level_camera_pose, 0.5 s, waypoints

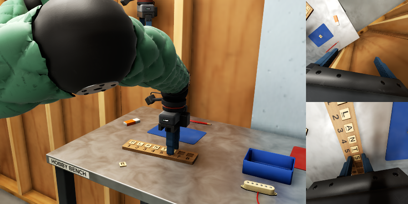R 59 412 806, 0 100 -1, 42 1 91, 29. L -30 135 1227, 0 100 0, -22 0 97, 110. Camera 434, 0 32 95, 100 0 0
R515603451500600499542501591029 L492534557500600500478500597110

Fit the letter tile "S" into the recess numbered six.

R515600451500600500542500591032
